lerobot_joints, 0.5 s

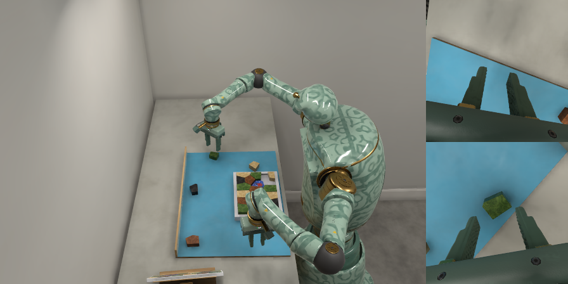R joints 116 47 -107 96 -112 99 -33, 546 -261 81, 0 0 -100, 75 -66 0, 51. L joints 122 78 -103 133 134 -112 11, 380 323 104, 0 0 -100, 99 16 0, 29. Torso joints 256. Base. Camera 469 1355 1379, 4 -78 -62, -100 -2 -4
{"right_j1.pos": 115.6, "right_j2.pos": 47.2, "right_j3.pos": -106.6, "right_j4.pos": 96.0, "right_j5.pos": -111.7, "right_j6.pos": 99.3, "right_j7.pos": -32.6, "right_grip.pos": 47, "left_j1.pos": 121.6, "left_j2.pos": 78.3, "left_j3.pos": -103.0, "left_j4.pos": 133.3, "left_j5.pos": 134.1, "left_j6.pos": -112.2, "left_j7.pos": 10.7, "left_grip.pos": 27, "t1.pos": 256.3, "forward.pos": 0.0, "left.pos": 0.0, "turn_left.pos": 0.0}

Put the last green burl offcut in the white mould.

{"right_j1.pos": 111.1, "right_j2.pos": 47.8, "right_j3.pos": -101.2, "right_j4.pos": 96.0, "right_j5.pos": -115.9, "right_j6.pos": 102.4, "right_j7.pos": 19.5, "right_grip.pos": 47, "left_j1.pos": 121.6, "left_j2.pos": 78.3, "left_j3.pos": -103.0, "left_j4.pos": 133.3, "left_j5.pos": 134.1, "left_j6.pos": -112.2, "left_j7.pos": 10.7, "left_grip.pos": 27, "t1.pos": 256.3, "forward.pos": 0.0, "left.pos": 0.0, "turn_left.pos": 0.0}
